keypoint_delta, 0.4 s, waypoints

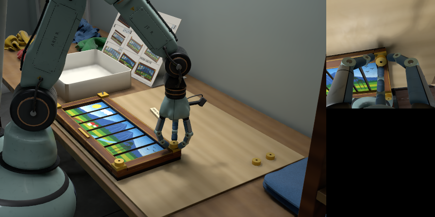R 43 693 1229, 0 100 0, -10 0 -100, 33, tips 0 -24 147, 21 13 147, -21 13 146. Base. Camera 1561, 1 43 90, 100 -2 0

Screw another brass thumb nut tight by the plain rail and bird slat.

R501500500450500485548500516t500500500i500500500m499500500 B500500500
